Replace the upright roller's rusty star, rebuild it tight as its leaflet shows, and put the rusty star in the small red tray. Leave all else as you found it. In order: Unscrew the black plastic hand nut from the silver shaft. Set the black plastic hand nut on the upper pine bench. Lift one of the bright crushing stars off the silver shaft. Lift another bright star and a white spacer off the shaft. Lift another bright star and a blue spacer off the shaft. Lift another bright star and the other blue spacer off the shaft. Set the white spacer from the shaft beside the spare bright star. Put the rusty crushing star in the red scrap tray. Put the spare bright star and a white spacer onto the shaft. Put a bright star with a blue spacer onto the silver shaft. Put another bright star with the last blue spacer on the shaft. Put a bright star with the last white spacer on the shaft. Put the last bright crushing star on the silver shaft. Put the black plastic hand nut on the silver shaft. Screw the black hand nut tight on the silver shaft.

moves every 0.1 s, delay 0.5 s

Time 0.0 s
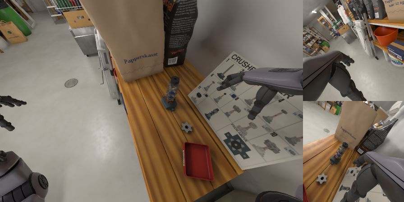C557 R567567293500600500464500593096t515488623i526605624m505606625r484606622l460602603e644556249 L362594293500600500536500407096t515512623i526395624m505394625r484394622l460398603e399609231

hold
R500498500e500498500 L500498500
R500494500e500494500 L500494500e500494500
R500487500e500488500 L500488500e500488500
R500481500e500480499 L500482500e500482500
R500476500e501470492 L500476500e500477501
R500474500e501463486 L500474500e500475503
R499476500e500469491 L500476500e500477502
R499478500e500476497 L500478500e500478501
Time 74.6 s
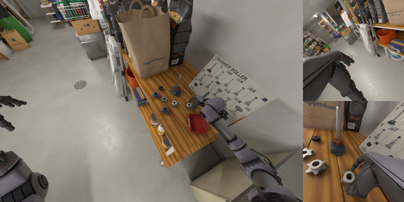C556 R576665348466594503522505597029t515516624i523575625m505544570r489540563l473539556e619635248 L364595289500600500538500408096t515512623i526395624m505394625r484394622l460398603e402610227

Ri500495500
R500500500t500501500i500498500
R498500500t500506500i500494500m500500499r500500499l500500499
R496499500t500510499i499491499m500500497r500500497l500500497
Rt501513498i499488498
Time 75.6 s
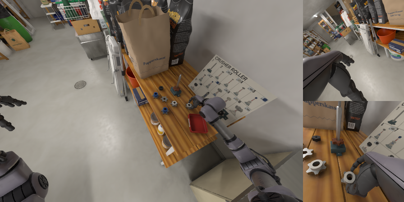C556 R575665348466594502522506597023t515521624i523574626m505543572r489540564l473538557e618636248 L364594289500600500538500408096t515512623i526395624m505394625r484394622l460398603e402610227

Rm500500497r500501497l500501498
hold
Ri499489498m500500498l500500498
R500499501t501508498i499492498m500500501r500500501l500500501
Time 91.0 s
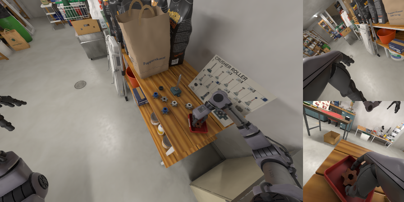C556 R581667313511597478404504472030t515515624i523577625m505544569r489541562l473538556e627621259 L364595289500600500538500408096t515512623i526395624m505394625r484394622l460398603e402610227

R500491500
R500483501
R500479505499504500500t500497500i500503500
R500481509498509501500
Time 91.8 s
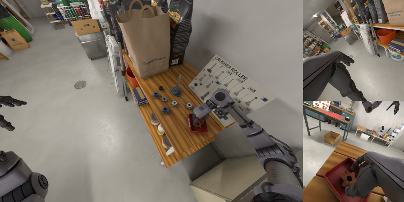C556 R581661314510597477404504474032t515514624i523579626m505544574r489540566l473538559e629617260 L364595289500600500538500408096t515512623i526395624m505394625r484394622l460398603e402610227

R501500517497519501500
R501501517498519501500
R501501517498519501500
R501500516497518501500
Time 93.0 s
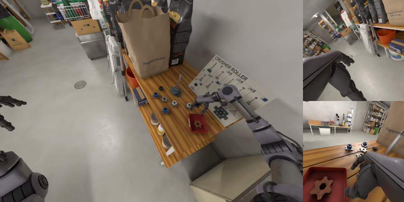C556 R581658334482593467414502551035t515513624i524580625m505544574r489540566l473538559e631613261 L364595289500600500538500408096t515512623i526395624m505394625r484394622l460398603e402610227

R500500515497519501500
R500501515497519501500
R500501515498519501500
R499500514498518501500
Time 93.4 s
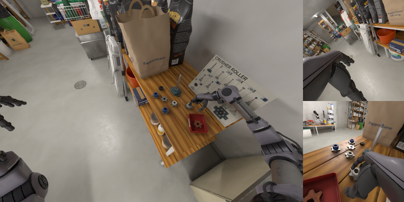C556 R580659341472591469432504573035t515513624i524580625m505544574r489540566l473538559e631613261 L364595289500600500538500408096t515512623i526395624m505394625r484394622l460398603e402610227

R500500510498513501500
R500501507499508501500
R500501504500505500500
hold
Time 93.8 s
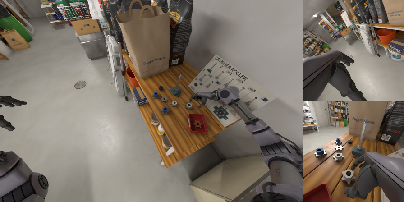C556 R580659348463589475454506589035t515513624i524580625m505544574r489540566l473538559e630615260 L364594289500600500538500408096t515512623i526395624m505394625r484394622l460398603e402610227

hold
hold
hold
R498504499
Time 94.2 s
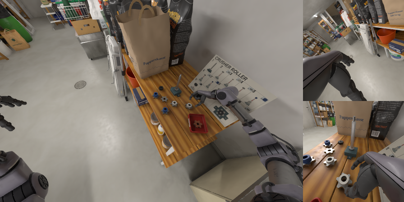C556 R580659352458588478468508594035t515513624i524580625m505544574r489540566l473538559e629617260 L364594289500600500538500408096t515512623i526395624m505394625r484394622l460398603e402610227

R494509498499501500500t500502500i500498500
R490517495t501503500
R487521494t501512499i499489499m500500499r500500499l500500499
R490519495t500502500i500498500m500500501r500500501l500500501
R496513498t500508499i499492499m500500499r500500499l500500499
R500507500t499496501i500504501m500500501r500500501l500500501
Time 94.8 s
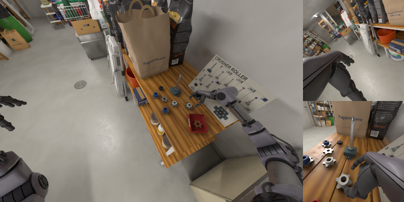C556 R579660351459589479468508594035t515513624i524580625m505544574r489540566l473538559e628619259 L364595289500600500538500408096t515512623i526395624m505394625r484394622l460398603e402610227

Rt499496501
hold
Rt500502500i500499500
Rt501506500i500494500
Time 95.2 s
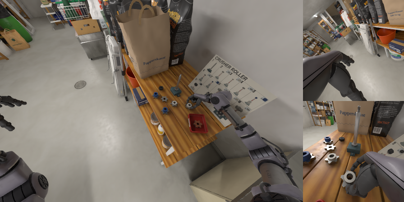C556 R575667349458588478469508595025t515519624i523574625m505544574r489540566l473538559e624625257 L364594289500600500538500408096t515512623i526395624m505394625r484394622l460398603e402610227

Rt501506500
Rt500501500i499494500
Rt500507499i499494499m500500499l500500499
R500501499t502518496i499483495m500500497r500500497l500500497
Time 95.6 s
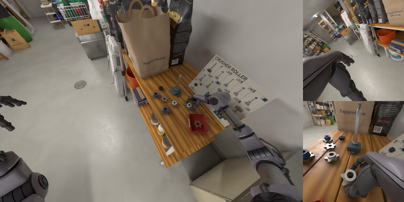C556 R575669349458588479469508595029t514516625i523575626m505544574r489540566l473538560e623626257 L364595289500600500538500408096t515512623i526395624m505394625r484394622l460398603e402610227

Rt503528492i498474491
Rt503530491i498472489m500500497r500500497l500500497
Rt503521495i498479494m500500497r500500497l500500498
Rt503512498i499487497m500500497l500500498
Rt504513497i499486496m500500497r500500497l500500498
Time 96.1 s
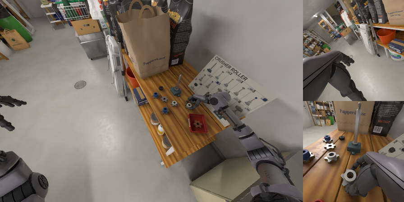C556 R575669350458588479469508595024t514519625i523572626m505544574r489540566l473538559e624626257 L364595289500600500538500408096t515512623i526395624m505394625r484394622l460398603e402610227

Rm500500497r500500497l500500498
Rt503517496i498483495m500500497l500501498
R500499500t503513498i499487497m500500497r500501497l500501498
R500492500m500500497l500501498
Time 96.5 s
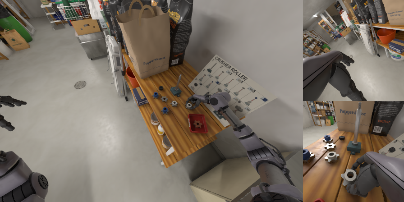C556 R575669349458588478469508595022t513521624i523571626m505544570r489540562l473538556e624626257 L364594289500600500538500408096t515512623i526395624m505394625r484394622l460398603e402610227

R499482501500501500500
R496468507500505500500t503516497i499484496m500501498r500501499l500501499
R492457514500509500500t503515497i499486496
R489452520501512500500t503518496i499483495r500501499l500501499
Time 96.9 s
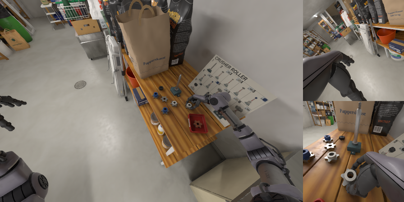C556 R575669349458588478469508595023t514520624i523571625m505544566r489540559l473538553e624625257 L364594289500600500538500408096t515512623i526395624m505394625r484394622l460398603e402610227

R487452522501514500500t503521495i498480494
R486454522500515500500t503524494i498478493
R486454523500516500500t504526493i498475492
R486453524500516500500t505529492i498473490
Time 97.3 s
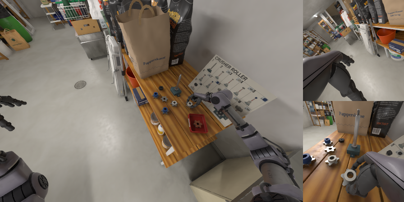C556 R574659351457588480473509596023t514520624i523571625m505545563r488542556l472539552e626622260 L364595289500600500538500408096t515512623i526395624m505394625r484394622l460398603e402610227

R485454524500516500500t506528492
R485456524500515500500
R484462525500514500500
R483478529500510500500
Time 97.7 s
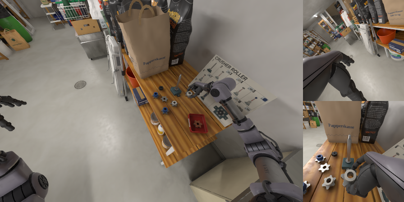C556 R568639361454588490494508600023t513520624i523571625m505545563r488543556l472540551e616624269 L364595289500600500538500408096t515512623i526395624m505394625r484394622l460398603e402610227

R481495532500506499500
R483505527
R487507519
R494506510
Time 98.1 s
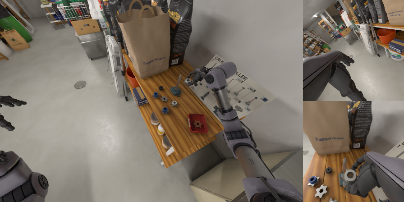C556 R562620371453588501518508598022t513521624i523571625m505545563r488543556l472540551e594625284 L364594289500600500538500408096t515512623i526395624m505394625r484394622l460398603e402610227

hold
hold
hold
R500506500
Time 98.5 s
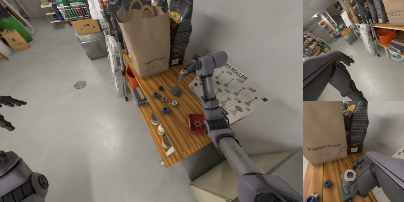C556 R555617383453588505525508596022t513521624i523571625m505545563r488543556l472540551e578622291 L364594289500600500538500408096t515512623i526395624m505394625r484394622l460398603e402610227

R500513501
R500517500
R500517500
R500514500
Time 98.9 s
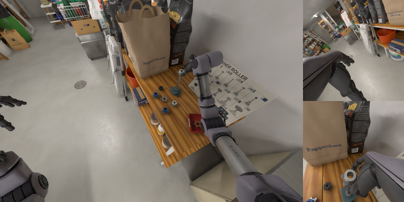C556 R554618385454588505525508596022t513521624i523571625m505545563r488543556l472540551e577622292 L364595289500600500538500408096t515512623i526395624m505394625r484394622l460398603e402610227

R500508500
R500505499t507528492
hold
hold
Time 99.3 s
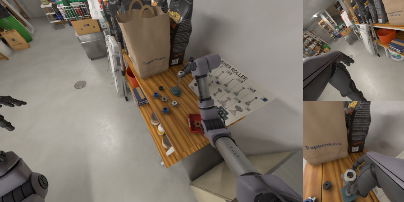C556 R554624385454589505525508596022t513521624i523571625m505545563r488543556l472540551e578625289 L364594289500600500538500408096t515512623i526395624m505394625r484394622l460398603e402610227

hold
R499506500
R499514500
R500526499
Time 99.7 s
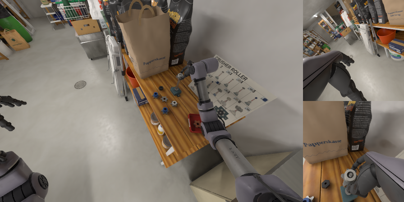C556 R554627385454589505525508596022t514521624i523571625m505545563r488543556l472540551e578626288 L364594289500600500538500408096t515512623i526395624m505394625r484394622l460398603e402610227

R500535499
R499540499
R499541500
R500541499
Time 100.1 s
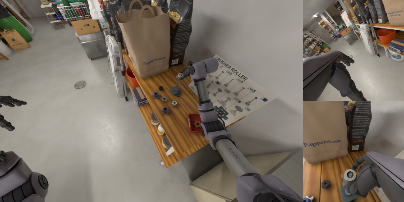C556 R554629385454589505525508596022t514521624i523571625m505545563r488543556l472540551e578627287 L364595289500600500538500408096t515512623i526395624m505394625r484394622l460398603e402610227

R500537499
R499526500
R499517499t504521495i498478494
R499508499t501507499i499492499
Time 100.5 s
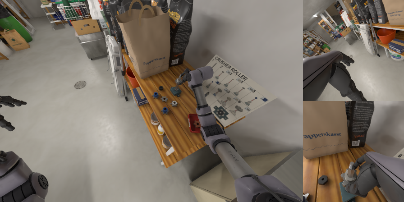C556 R554644385454589505525508596022t515521624i523571625m505545563r488543556l472540551e578632282 L364594289500600500538500408096t515512623i526395624m505394625r484394622l460398603e402610227

Rt500499500i500501500
hold
Rt500499500
R500500500i500500499
